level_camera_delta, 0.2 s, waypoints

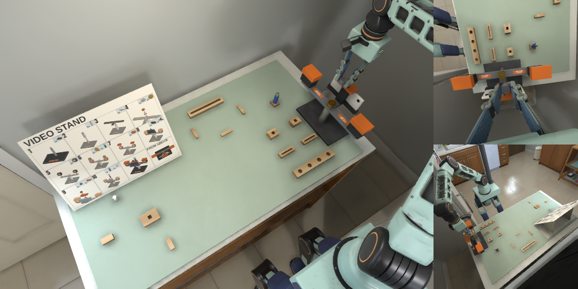R 425 728 639, -2 100 -1, -62 -1 79, 25. Base. Camera 987, 0 88 47, 100 0 0

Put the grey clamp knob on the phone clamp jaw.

R528498505500476500475 B500500500
